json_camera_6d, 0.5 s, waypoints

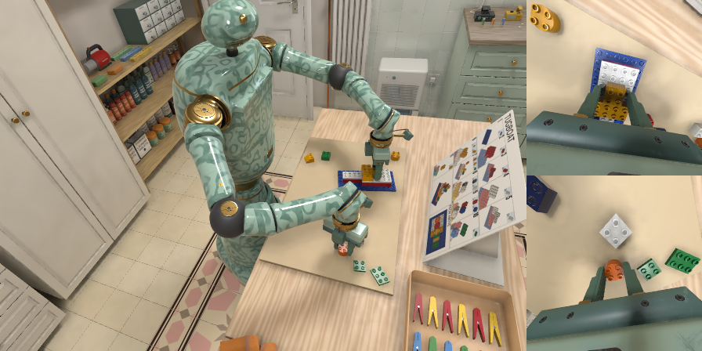R 234 210 913, 13 72 68, 77 35 -53, 31. L 389 -17 1077, 14 72 67, -15 69 -71, 46. Base. Camera 834, -13 -72 -68
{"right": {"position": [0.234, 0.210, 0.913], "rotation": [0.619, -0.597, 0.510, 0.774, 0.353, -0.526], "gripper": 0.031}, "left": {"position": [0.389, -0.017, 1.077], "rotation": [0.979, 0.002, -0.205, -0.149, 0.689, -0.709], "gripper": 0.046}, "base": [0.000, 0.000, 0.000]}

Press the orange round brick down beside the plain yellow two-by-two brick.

{"right": {"position": [0.234, 0.194, 0.904], "rotation": [0.642, -0.586, 0.494, 0.755, 0.372, -0.540], "gripper": 0.000}, "left": {"position": [0.387, -0.025, 1.071], "rotation": [0.979, 0.002, -0.205, -0.149, 0.689, -0.709], "gripper": 0.046}, "base": [0.000, 0.000, 0.000]}
